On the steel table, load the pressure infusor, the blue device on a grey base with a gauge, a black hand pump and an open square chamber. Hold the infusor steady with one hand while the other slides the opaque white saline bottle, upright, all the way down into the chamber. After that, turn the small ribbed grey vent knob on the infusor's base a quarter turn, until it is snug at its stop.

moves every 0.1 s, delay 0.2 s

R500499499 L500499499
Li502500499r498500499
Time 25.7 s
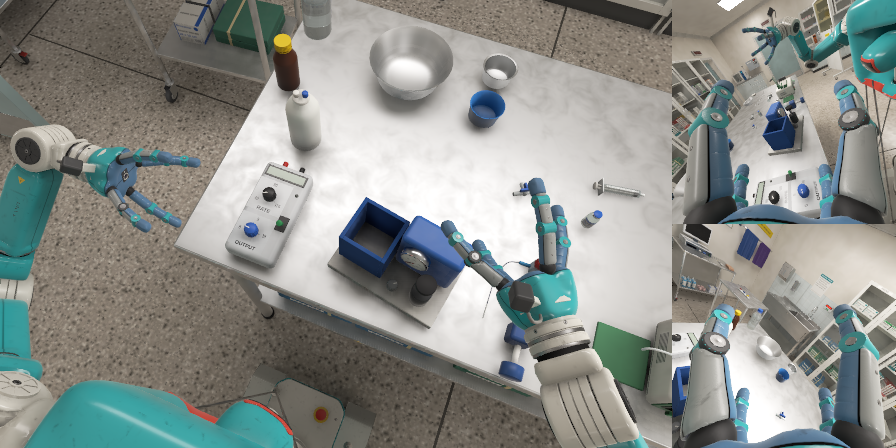C568 R551625303477508597596518521126t500427623i572500623m500572623r428500623e600674216 L438657329594508467471468410126t500573623i573500623m500427623r427500623e354694297

Li508500496r492500496
Li514500492r486500492
Li519500488r481500488
Li516500489r484500489
Li511500492r489500492
Li507500495r493500495
hold
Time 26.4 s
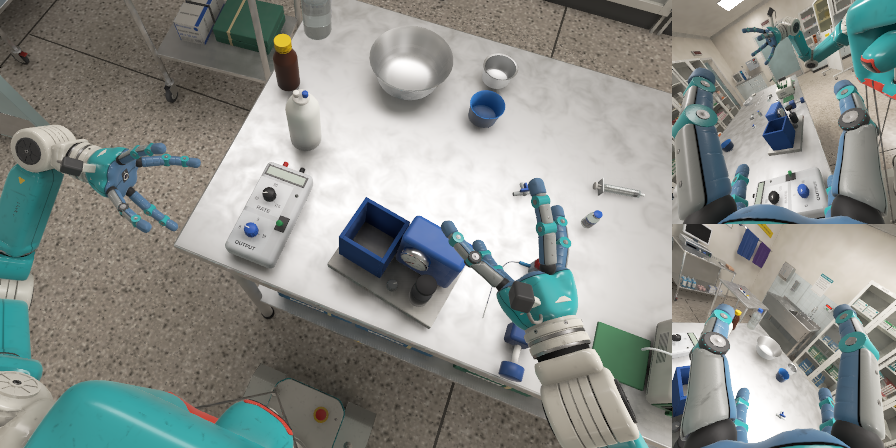C568 R551625303477508597596518521126t500427623i572500623m500572623r428500623e600674216 L438657329594508467471468410126t500573623i591500612m500427623r409500612e354694297

hold
R499498499e504493494
Re509482485
Re512474478
Re511470476
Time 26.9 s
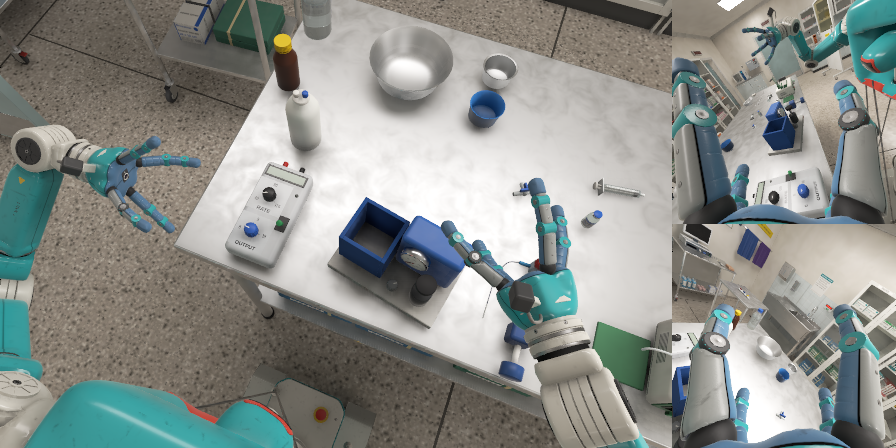C568 R551625303477508597596518521126t500427623i572500623m500572623r428500623e601670214 L438657329594507467471468410126t500573623i597500608m500427623r403500608e354695297

Re508472479
Re506471480
R499499500e505471481
Rt500501500i499500500m500499500r501500500e503471483 Lt500499500m500501500
R500499499499497505500t500505500i495500500m500495500r505500500e501480485 L502499503500498502500t500491500m500509500
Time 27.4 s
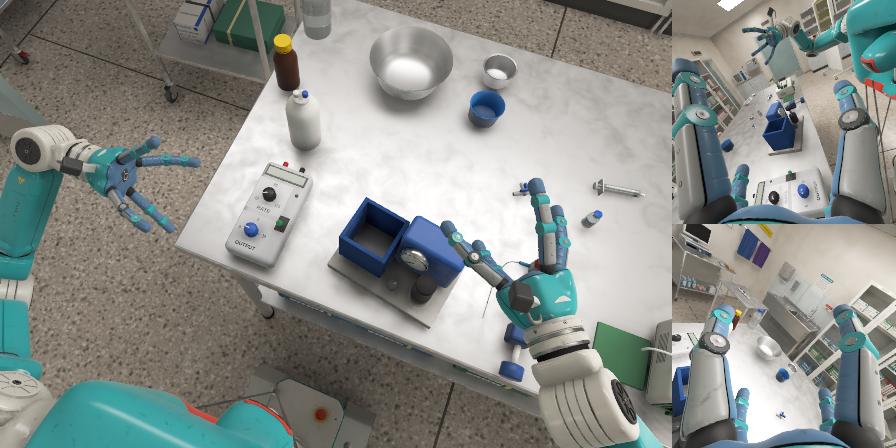C568 R551625303477508597596518521126t500427623i572500623m500572623r428500623e606654202 L438657329594508467471468410126t500573623i597500608m500427623r403500608e354694297

R501501499496493513500 L506500509500495504500t500488500m500512500
R502505500492490522500t500505500i496500500m500496500r504500500 L511502516500492507500m500509500
R502507501490489529500t500504500i496500500m500496500r504500500 L515504521500489510500t500492502i498500501m500513503r502500501
R502507501488488534500i496500500m500496500r504500500 L517504523500488511500t500502500i499500500m500502500r501500500
R502508501487488538500t500502500i496500500m500496500r504500500 L517504524500488511500t500501499m500501499
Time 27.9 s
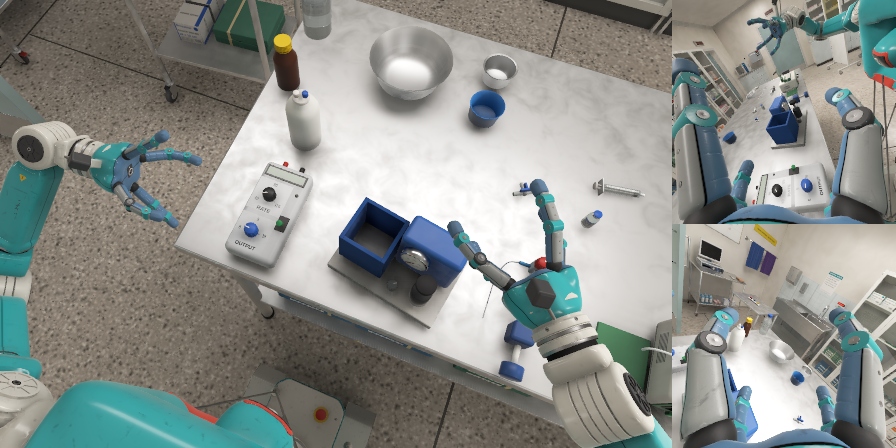C568 R551627303465509593586542528121t500433623i567500624m500567624r433500624e606650196 L441658335596515475481466408109t500561623i597500608m500438623r403500608e354690300

R502509501485489540500t500503500i496500500m500496500r504500500 L517504524500487511500t500501498
R502510501483490541500i496500500m500496500r504500500 L517504524500487511500t500495500i501500500m500506500r499500500
R501510500482491541500t500503500 L517504523500488511500t500481501i499500501m500526499r501500501
R500510500482493541500t500503500i497500500m500497500r503500500 L517504523500488511500t500499500i500500501m500499500r500500501
R500510500482494541500t500503500i496500500m500496500r504500500 L517504523500487511500
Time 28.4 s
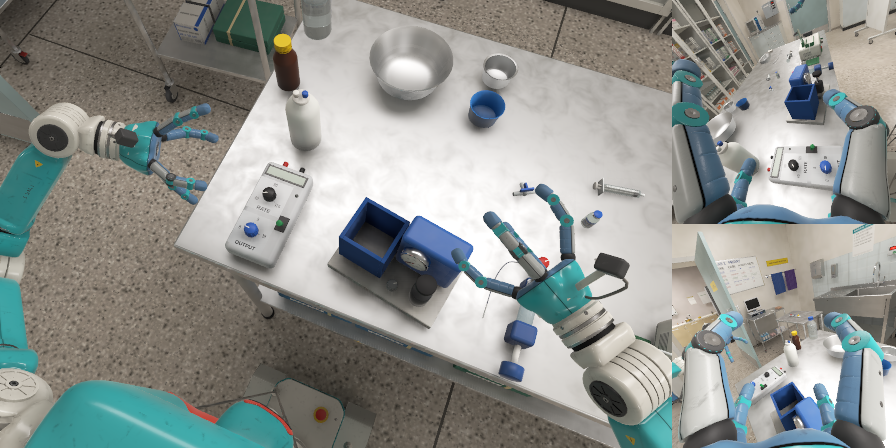C568 R552632303444500583529593520110t500438624i561500624m500561624r439500624e605664198 L451661349594534497510464407102t500559623i596500608m500444624r404500608e356680308

R501510500482494540500t500503500 L517504524500487511500i501500499r499500499
R501511500482495540500t500503500i496500500m500496500r504500500 L517504524500487511500
R500511500482495540500t500503500i496500500m500496500r504500500 L517504523500488511500
R500511500481495540500t500503500i496500500m500496500r504500500 L517504523500488511500
R500511500480496540500t500503500i496500500m500496500r504500500 L518504523500488511500
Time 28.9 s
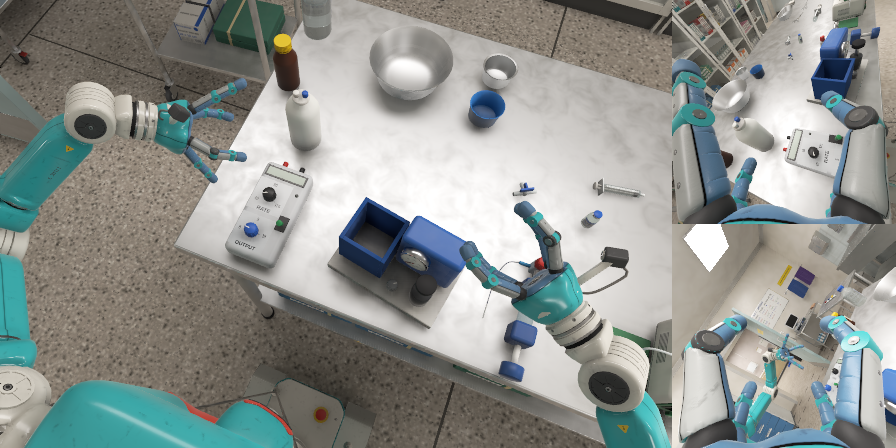C568 R553638304441484579456588486101t500442624i556500624m500556624r444500624e602675197 L460664362583553518538469413104t500559623i596500609m500442623r404500609e363669317

R500511499479497539500t500503500i496500500m500496500r504500500 L518505523500488511500
R499511499479497539500t500503500i496500500m500496500r504500500 L518506523500487511500
R499511500479497539500t500503500i496500500m500496500r504500500 L517508523500487511500
R500512500479497539500t500504500i496500500m500496500r504500500 L516510522500488511500
R500513499479499539500t500504500i496500500m500496500r504500500 L516513522500488511500
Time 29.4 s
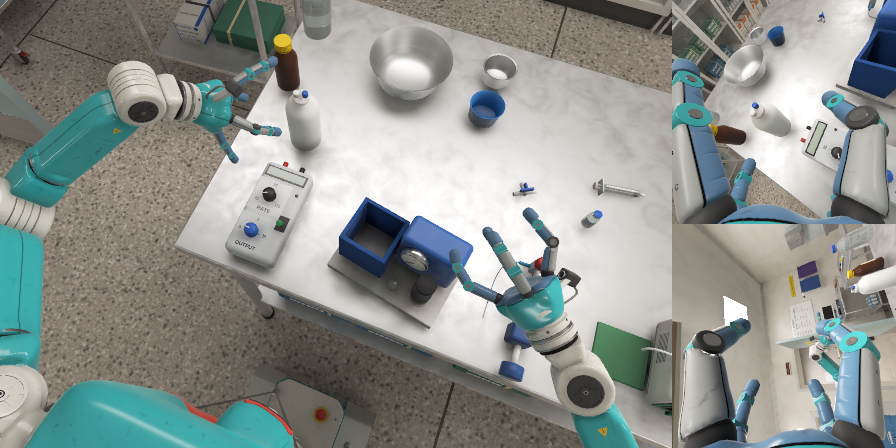C568 R553644304452475584413525458091t500447623i551500623m500551623r449500623e602675193 L469668376565568535563478425104t500559623i596500608m500441623r404500608e379661325

R500513499478500539500t500504500i496500500m500496500r504500500 L515516521501488511500
R500513500478501539500t500503500i495500500m500495500r505500500 L515520520501487511500
R500513500478502539500t500503500i495500500m500495500r505500500 L514524519500487511500
R500514500478504539500t500503500i495500500m500495500r505500500 L511523516500489509500
R500515500478505538500t500504500i495500500m500495500r505500500 L507519511500492507500
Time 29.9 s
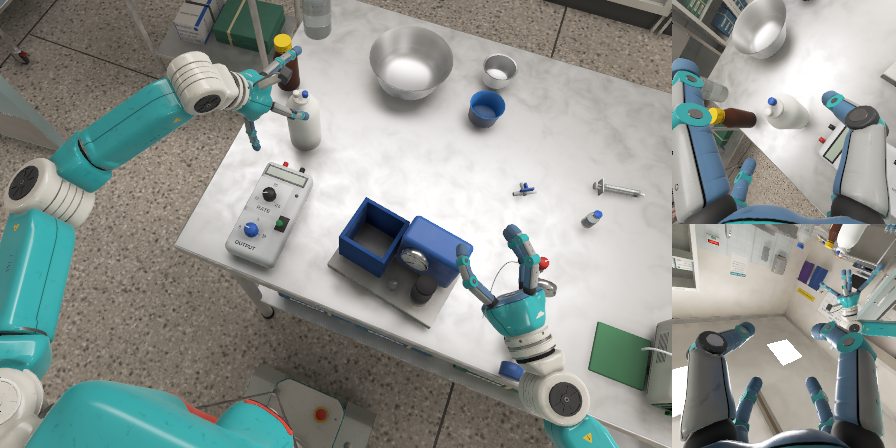C568 R554652305468483593425444464080t500452623i545500623m500545623r455500623e603672191 L477678388540579547581493442104t500559623i596500608m500441623r404500608e398657328

R500516500477506537500t500504500i495500500m500495500r505500500 L504511506500496504500
R500516500476508537500t500505500i495500500m500495500r505500500 L501504502
R500517500475510536500t500505500i495500500m500495500r505500500
R500518500475512536500t500505500i494500500m500494500r506500500
R501519500475513535500t500505500i494500500m500494500r506500500
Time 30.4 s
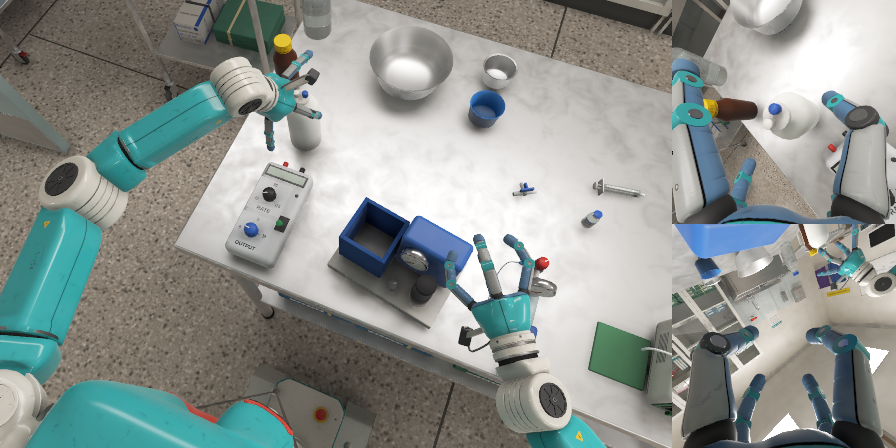C568 R554662305484509598481402506068t500458623i539500624m500539624r461500624e604669195 L479685393528582549587500450104t500559623i596500608m500441623r404500608e405657328

R501519501474515533500t500505500i494500500m500494500r506500500
R501518501474515530500t500506500i494500500m500494500r506500500
R500517501475514526500t500506500i494500500m500494500r506500500
R501514501479512521500t500506500i494500500m500494500r506500500e498495521
R501510500483510516500t500506500i494500500m500494500r506500500
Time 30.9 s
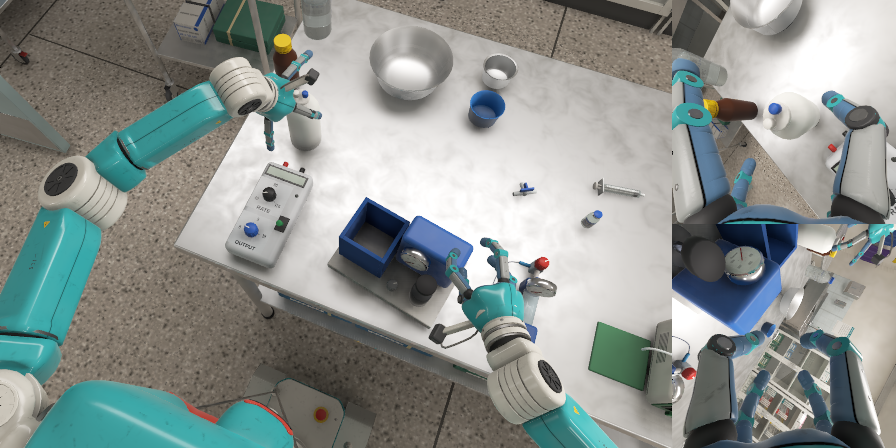C568 R555674306491548587544423547052t500465624i531500624m500531624r469500624e603670207 L479685393528582549587500450104t500559623i596500608m500441623r404500608e405657328

R500506500489506510500t500506500i494500500m500494500r506500500
R500502499495503504500t500506500i494500500m500494500r506500500
R500499499499501501500t500506500i494500500m500494500r506500500
Rt500506500i494500500m500494500r506500500
Rt500506500i494500500m500494500r506500500
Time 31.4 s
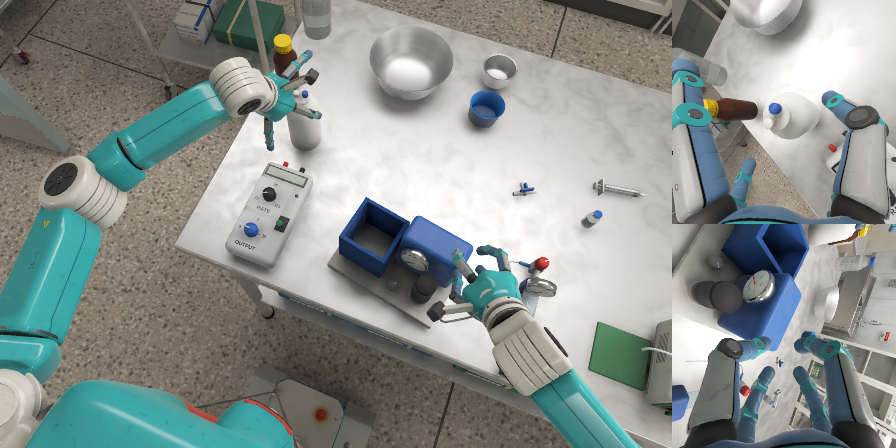C568 R555679306490565576564446555035t500474624i522500624m500522624r478500624e602669212 L479685393528582549587500450104t500559623i596500608m500441623r404500608e405657328

Rt500506499i494500499m500494499r506500499
Rt500506499i494500499m500494499r506500499
Rt500506500i494500500m500494500r506500500
Ri495500500m500495500r505500500
Rt500504500i495500500m500495500r505500500
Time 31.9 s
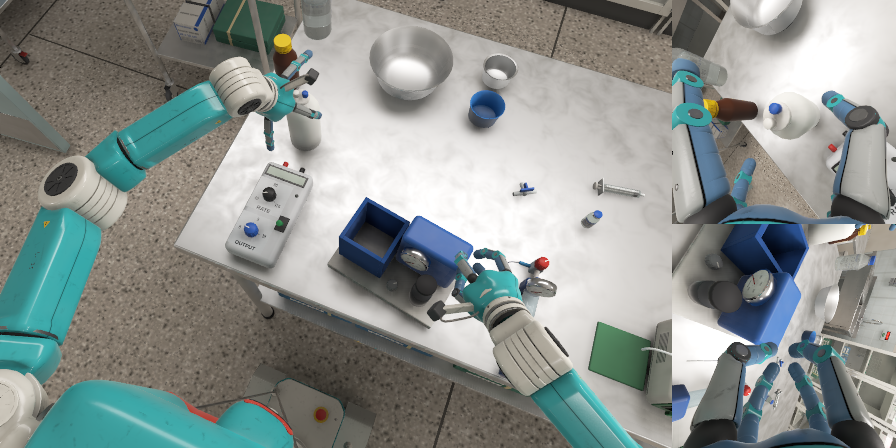C568 R555678306490564576564446554018t500483623i514500623m500514623r486500623e602669212 L479685393528582549587500450104t500559623i596500608m500441623r404500608e405657328

Rt500505500i496500500m500496500r504500500
R499498498t500505500 L500497498
Rt500503499i495500498m500495498r505500498
Rt500508496i487500493m500487493r513500493
R500498499t500501500i499500500m500499500r501500500
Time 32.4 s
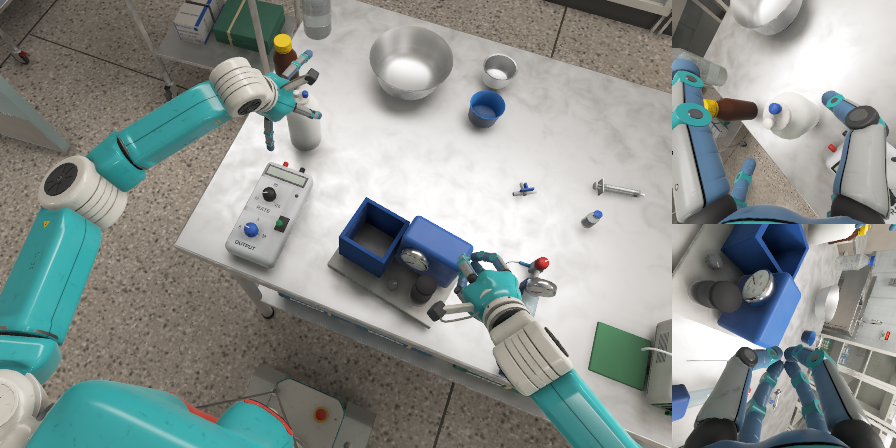C568 R555678306490564576564446554006t500490623i509500624m500509624r491500624e602669211 L479685393528582549587500450104t500559623i596500608m500441623r404500608e405657328

hold
R500499500t500500501 L500500500t500493500m500504500
R498503505 L501505502
R497507510 L503511505501499500500m500504500
R496510515 L504516508t500498500m500504500
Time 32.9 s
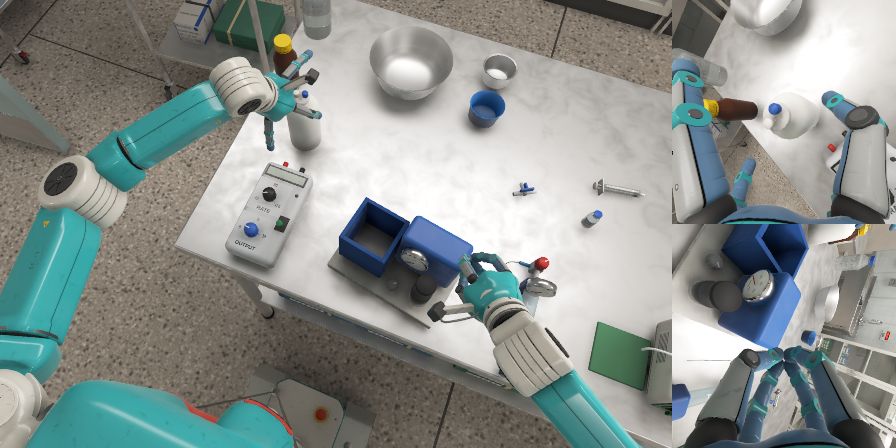C568 R555678306490564576564446554005t500491624i508500624m500509624r492500624e602669212 L479685393528582550587500450100t500556623i596500608m500442623r404500608e405658328

R496513517 L504518509m500505500
R496514514 L503518508
R497512510 L504516506t500498500m500505500
R498509505 L503512504t500497500m500505500
R499506502 L502507502t500497500m500505500
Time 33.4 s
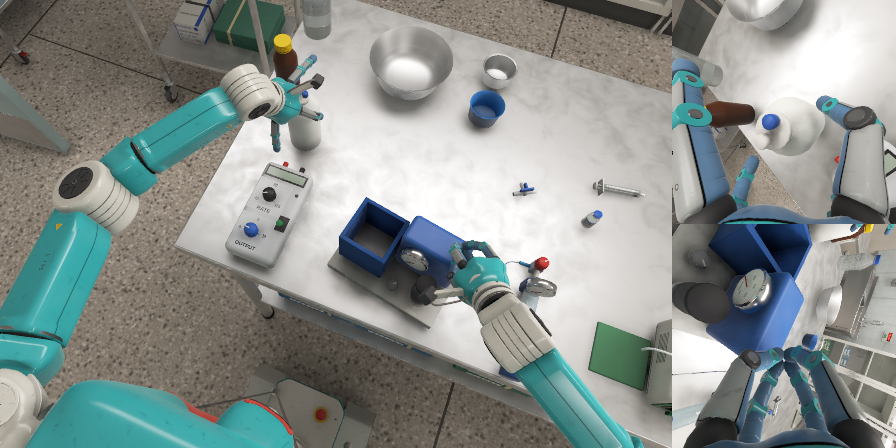C568 R553685314490564576564446555005t500491624i508500624m500509624r492500624e599674218 L482695398528582550587500451090t500553623i596500608m500448623r404500608e410661327

L500503501t500497500m500505500
R500499500 Lt500497500m500505500
Lm500505500
R500499499 Lt500497500m500505500
Rt500501499 Lt500497500m500505500
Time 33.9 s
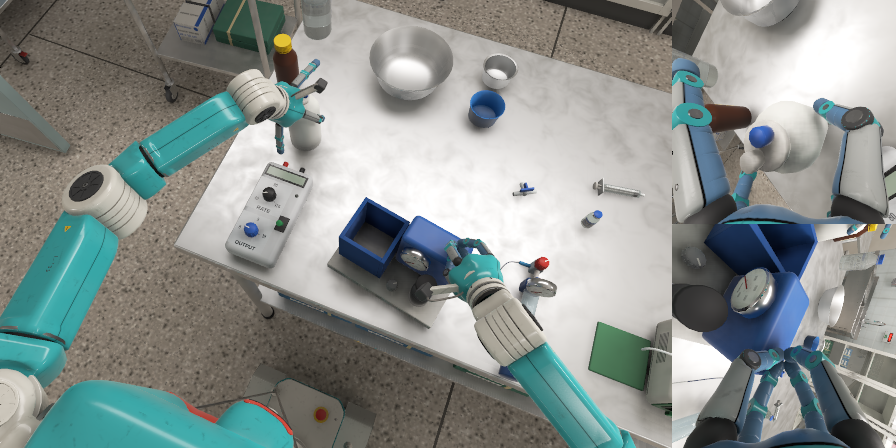C568 R553688315490564576564446554004t500491624i508500624m500509624r492500624e598676218 L482698399528582550587500451079t500548623i596500608m500455623r404500608e411662326

Lt500495500m500505500
Lt500495500m500505500
Rt500501500r500500499 Lt500501500m500505500
Lt500501500m500505500
R499500499 Lm500502500
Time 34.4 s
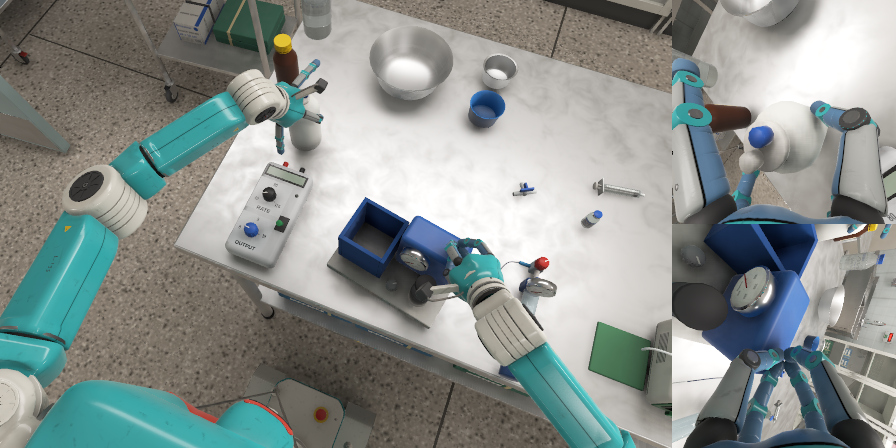C568 R553688315490564576564446554004t500491623i508500624m500509624r492500624e598676218 L483698399528582550587500451069t500545623i596500608m500462623r404500608e411662326

Lt500490499i499500501m500510498r501500501
R500501499 L500498499t500479496i497500503m500523492r503500503
Lt500471492i495500504m500534485r505500504
Li495500504r505500504
Rr500500501 Lt500473492i495500504m500535484r505500504
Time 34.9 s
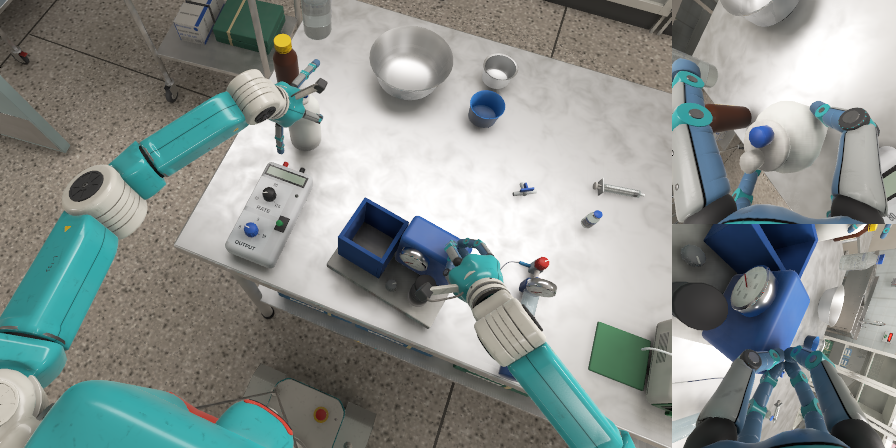C568 R553688315490564576564446554003t500492623i508500624m500509624r492500623e598676218 L482698399528582550587500451065t500543623i595500609m500465623r405500609e411662326

Li495500504r505500504
Li495500504r505500504
Rm500499499 Li494500504r506500504
Li494500504r506500504
Li494500504r506500504
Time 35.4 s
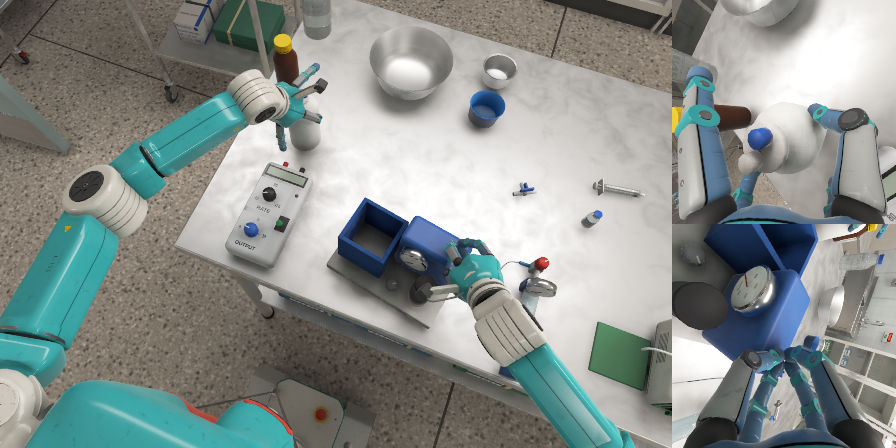C568 R553688315490564576564446554003t500492623i508500624m500509624r492500623e598676218 L482698399528582550587500451063t500542622i588500615m500465623r412500615e411662326

L499497499i494500503r506500503
L500488498
L501476496
L504461494500501499500i496500502r504500502
L504451492e502481502
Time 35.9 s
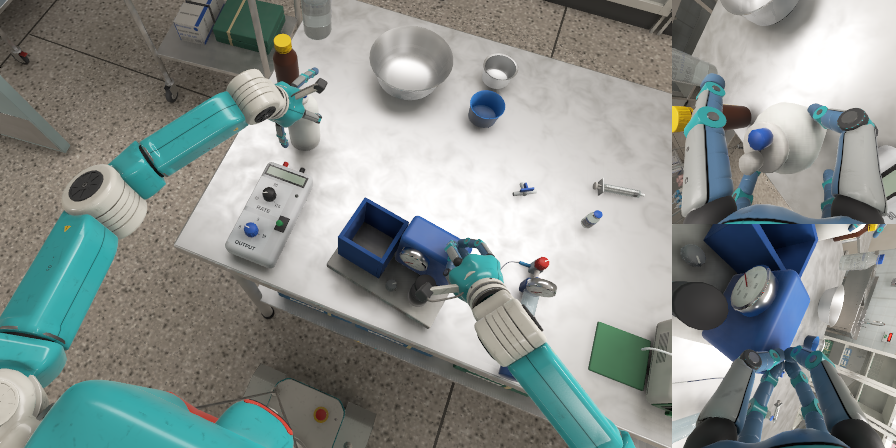C568 R553688315490564576564446554003t500492623i508500624m500509624r492500623e598676218 L482696399528582550587500451063t500541623i579500620m500465623r421500620e411660327

Rt500499500r499500500 L504447492500502500500
L504448491
L505449490500501500500
R500501499 L507450486501502499500
L511455478501503500500
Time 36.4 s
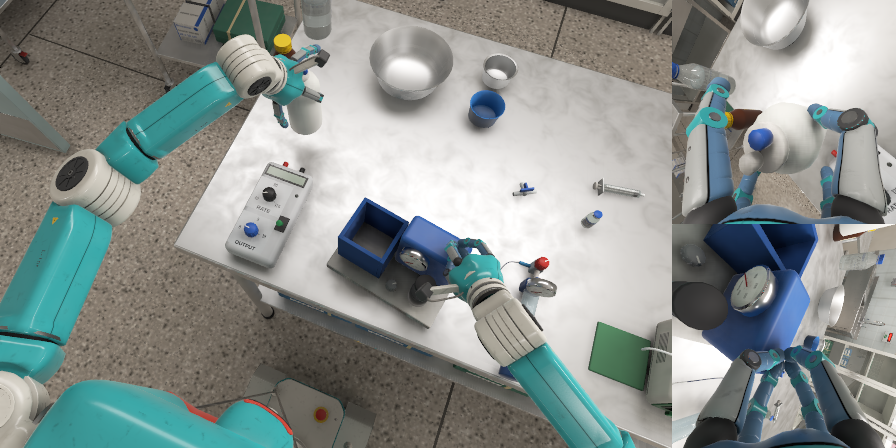C568 R553688315490564576564446554004t500492623i508500624m500509624r492500623e598676218 L484672395529582549586500449063t500541623i576500622m500465623r424500622e413648327

L515463469500504500500
L520474460500506500500
L522485454500507500500
L523493452499507500500
L524496451499507500500e508507498
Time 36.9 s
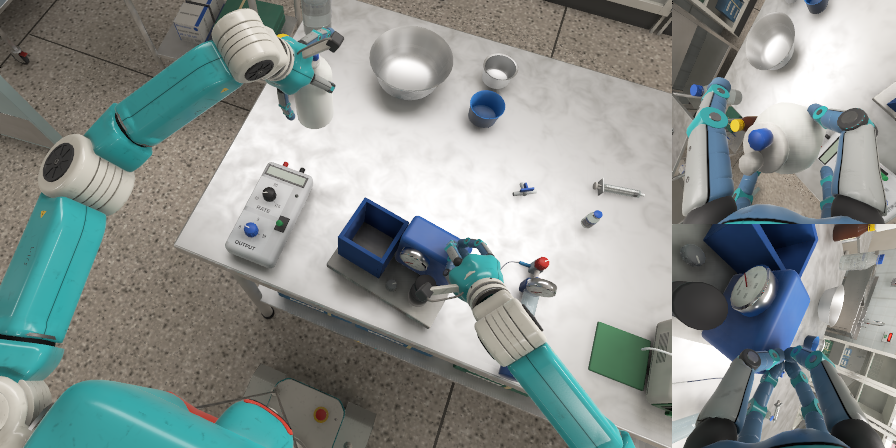C568 R553688315490564576564446554004t500492623i508500624m500509624r492500623e598676218 L493654380533582548582500442062t500541623i576500622m500465623r424500622e415641327

Rr498500501 L524497452500507500500e512507498
L524497452500507500500e513504497
Rt500499501 L524496452500507500500e515500496
L524497451500508500500e516499495
L523499452500507500500
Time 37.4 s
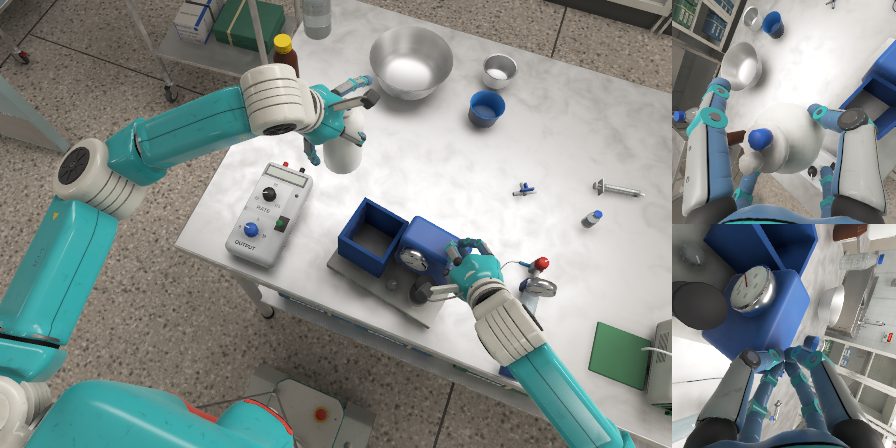C568 R553688315490564576564446554004t500492623i508500624m500509624r492500623e598676218 L506653354539582543574500432062t500541623i576500622m500465623r424500622e422643325

L522501455499507500500
L517509465499505500500
L509519479500503499500
L503521490
L500514496
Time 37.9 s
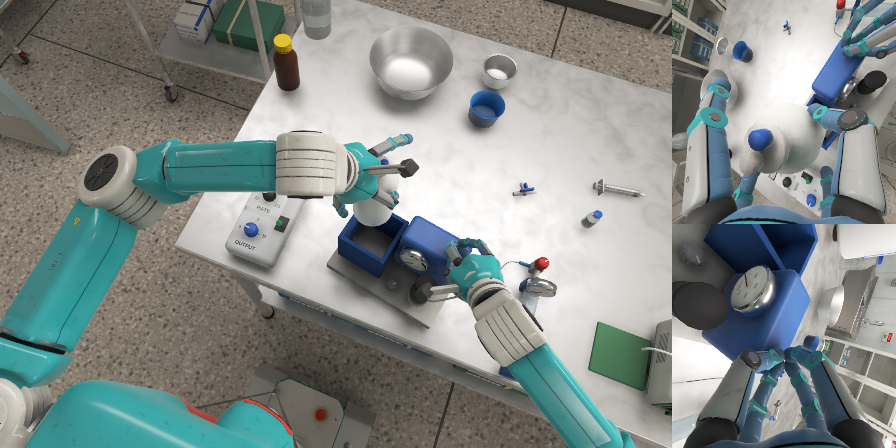C568 R553688315490564576564446554004t500492623i508500624m500509624r492500623e598676218 L518657332543582538565500424062t500541623i576500622m500465623r424500622e429645323

L500506498
Rt500499501
hold
hold
hold
